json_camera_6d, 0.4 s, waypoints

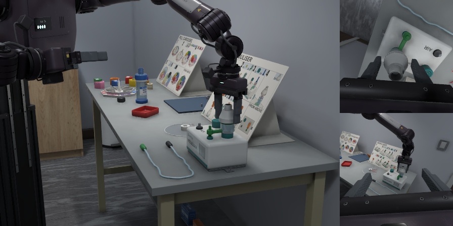R -192 -121 1029, 71 -13 69, 69 -8 -72, 110. L 171 12 1318, 1 96 26, -61 -20 77, 65. Base. Camera 1312, -1 -96 -27
{"right": {"position": [-0.192, -0.121, 1.029], "rotation": [-0.150, -0.988, -0.032, 0.691, -0.082, -0.718], "gripper": 0.110}, "left": {"position": [0.171, 0.012, 1.318], "rotation": [-0.793, 0.170, -0.584, -0.609, -0.200, 0.768], "gripper": 0.065}, "base": [0.000, 0.000, 0.000]}

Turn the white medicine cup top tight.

{"right": {"position": [-0.192, -0.121, 1.029], "rotation": [-0.150, -0.988, -0.030, 0.690, -0.083, -0.719], "gripper": 0.110}, "left": {"position": [0.172, 0.010, 1.317], "rotation": [-0.529, 0.233, -0.816, -0.849, -0.129, 0.513], "gripper": 0.065}, "base": [0.000, 0.000, 0.000]}
